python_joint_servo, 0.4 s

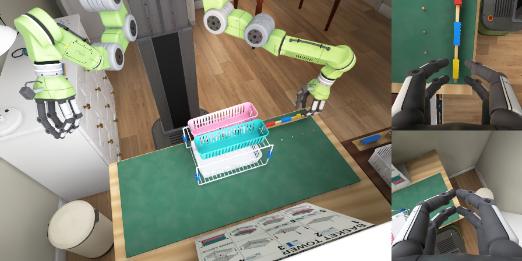R joints 23 -19 95 69 59 -147 149, 502 -378 385, 49 -21 -85, -39 -92 0, 0, tips 19 -8 146, 18 5 146, -18 6 146, -18 -8 146. L joints 44 9 63 18 54 -124 1, 444 481 73, 0 -25 -97, -100 -1 0, 28, tips 18 22 147, 18 -22 147, -18 -22 146, -18 22 146. Torso joints 693. Base. Camera 973 -102 870, -58 11 -80, 28 96 -8
right.servo_j([0.409, -0.338, 1.653, 1.201, 1.035, -2.561, 2.596])
right.gripper.move(0.000)
right.move_thumb(0.019, -0.008, 0.146)
right.move_index(0.018, 0.005, 0.146)
right.move_middle(-0.018, 0.006, 0.146)
right.move_ring(-0.018, -0.008, 0.146)
left.servo_j([0.763, 0.152, 1.098, 0.316, 0.944, -2.166, 0.016])
left.gripper.move(0.028)
left.move_thumb(0.018, 0.022, 0.147)
left.move_index(0.018, -0.022, 0.147)
left.move_middle(-0.018, -0.022, 0.146)
left.move_ring(-0.018, 0.022, 0.146)
torso.move(0.693)
base.move(0.000, 0.000, 0.000)

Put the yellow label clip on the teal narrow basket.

right.move_thumb(0.019, -0.005, 0.145)
right.move_index(0.018, 0.002, 0.145)
right.move_middle(-0.018, 0.002, 0.144)
right.move_ring(-0.018, -0.004, 0.144)
left.servo_j([0.765, 0.177, 1.003, 0.334, 0.902, -2.084, -0.046])
left.move_thumb(0.018, 0.022, 0.146)
left.move_index(0.018, -0.022, 0.146)
